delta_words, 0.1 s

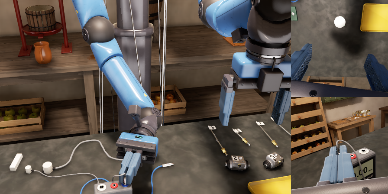R -38 480 472, -23 -1 -97, -97 0 23, 5. L 205 320 471, 0 100 0, 100 0 5, 94. Camera 633, 0 51 86, 100 -1 0

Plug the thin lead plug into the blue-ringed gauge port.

R left 1 away 1 tipaway 1 open 15 L down 1 near 2
